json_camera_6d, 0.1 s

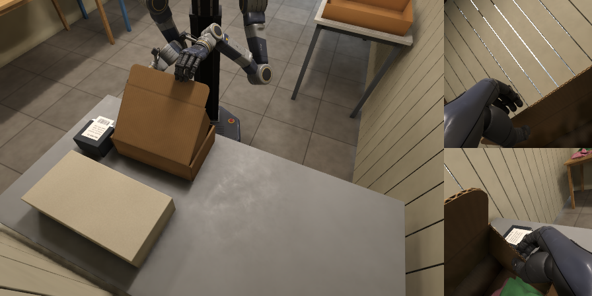R -350 -192 992, -6 99 -10, -100 -6 -1, 0, tips 17 50 121, 21 66 125, 4 64 125, -13 60 121, -27 62 109. L -141 -244 864, -31 95 10, 22 -3 98, 34, tips 15 -23 124, 21 -71 125, 4 -71 125, -12 -72 122, -28 -74 109. Base. Camera 1642, 4 -59 -81
{"right": {"position": [-0.350, -0.192, 0.992], "rotation": [0.012, -0.102, -0.995, -0.998, -0.060, -0.006], "gripper": 0.000, "thumb": [0.017, 0.050, 0.121], "index": [0.021, 0.066, 0.125], "middle": [0.004, 0.064, 0.125], "ring": [-0.013, 0.060, 0.121], "little": [-0.027, 0.062, 0.109]}, "left": {"position": [-0.141, -0.244, 0.864], "rotation": [-0.925, -0.325, 0.198, 0.219, -0.028, 0.975], "gripper": 0.034, "thumb": [0.015, -0.023, 0.124], "index": [0.021, -0.071, 0.125], "middle": [0.004, -0.071, 0.125], "ring": [-0.012, -0.072, 0.122], "little": [-0.028, -0.074, 0.109]}, "base": [0.000, 0.000, 0.000]}

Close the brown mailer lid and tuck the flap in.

{"right": {"position": [-0.349, -0.192, 0.993], "rotation": [0.012, -0.102, -0.995, -0.998, -0.058, -0.006], "gripper": 0.000, "thumb": [0.017, 0.061, 0.115], "index": [0.021, 0.057, 0.122], "middle": [0.004, 0.064, 0.125], "ring": [-0.013, 0.059, 0.121], "little": [-0.027, 0.062, 0.109]}, "left": {"position": [-0.141, -0.244, 0.864], "rotation": [-0.925, -0.324, 0.198, 0.219, -0.028, 0.975], "gripper": 0.025, "thumb": [0.015, -0.028, 0.124], "index": [0.021, -0.067, 0.125], "middle": [0.004, -0.066, 0.125], "ring": [-0.012, -0.067, 0.122], "little": [-0.028, -0.069, 0.109]}, "base": [0.000, 0.000, 0.000]}
